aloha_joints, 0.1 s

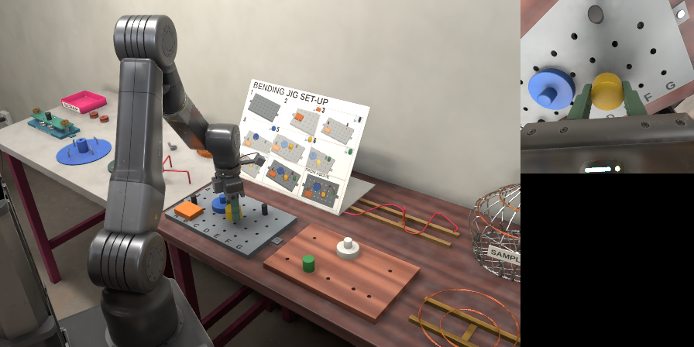R joints -47 40 101 0 40 56, 398 272 56, 0 0 -100, -15 -99 0, 41. Torso joints 447. Base. Camera -48 -874 881, 37 78 -50, 88 -46 -8
[-0.827, 0.695, 1.754, 0.003, 0.692, 0.977, 0.38, 0.447, 0.000, 0.000, 0.000]

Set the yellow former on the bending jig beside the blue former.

[-0.825, 0.695, 1.758, 0.003, 0.688, 0.975, 0.29, 0.447, 0.000, 0.000, 0.000]
